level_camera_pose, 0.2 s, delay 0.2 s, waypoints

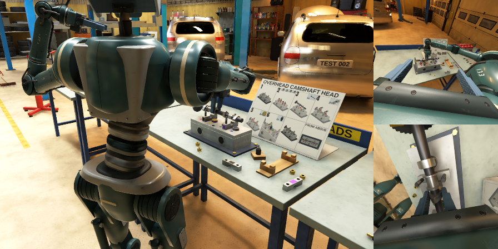R 137 413 1303, -16 98 -11, 78 19 60, 29. L -329 23 1159, 94 31 16, 17 0 -99, 110. Base. Camera 554, 0 35 94, 100 1 0
R534603576484598489578519560029 L418506540594531516517500401110 B500500500

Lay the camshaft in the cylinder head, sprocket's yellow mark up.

R534602576481597486577523559017 L418505539594531516517500401110
